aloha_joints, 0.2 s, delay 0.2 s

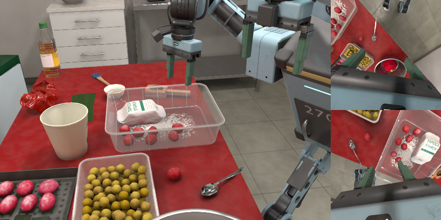R joints 29 119 24 120 121 -86 33, 395 -368 262, 11 0 -99, 8 -100 0, 64. L joints 165 -2 -86 62 -52 110 -107, 429 -51 417, 0 0 -100, 0 100 0, 110. Torso joints 325. Camera 989 284 656, -55 -67 -50, -76 65 -2
[2.874, -0.032, -1.497, 1.084, -0.909, 1.920, -1.874, 1.00, 0.507, 2.076, 0.419, 2.100, 2.114, -1.499, 0.584, 0.59, 0.325]

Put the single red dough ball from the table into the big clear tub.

[2.874, -0.031, -1.497, 1.085, -0.909, 1.920, -1.874, 1.00, 0.295, 2.145, 0.454, 2.238, 1.924, -1.143, 0.711, 0.59, 0.325]
